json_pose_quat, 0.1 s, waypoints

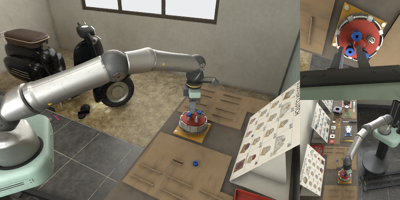R 750 40 884, 0 0 -100, -39 -92 0, 28. Base. Camera 289 -691 1506, 28 78 -56, 94 -35 -3
{"arm": {"position": [0.750, 0.040, 0.884], "rotation": [0.002, -0.980, 0.201, 0.001], "gripper": 0.028}, "base": [0.000, 0.000, 0.000]}

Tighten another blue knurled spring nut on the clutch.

{"arm": {"position": [0.750, 0.041, 0.883], "rotation": [0.001, -0.996, 0.090, 0.001], "gripper": 0.029}}
